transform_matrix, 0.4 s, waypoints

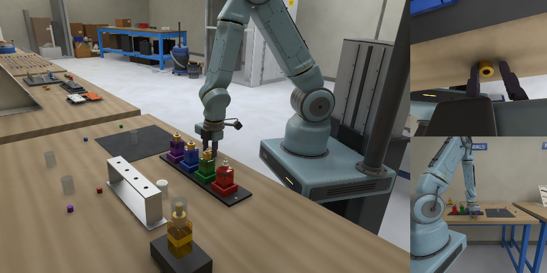R 395 -12 17, -1 0 -100, 43 -90 0, 34. Base. Camera 637 818 448, -23 -89 -40, -97 24 2
matrix: 0.903 0.430 -0.005 0.395 0.430 -0.903 0.000 -0.012 -0.005 -0.002 -1.000 0.017; gripper: 0.034
base: 0.000 0.000 0.000

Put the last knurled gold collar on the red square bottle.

matrix: 0.906 0.423 -0.003 0.395 0.423 -0.906 -0.001 -0.012 -0.003 0.000 -1.000 0.017; gripper: 0.013
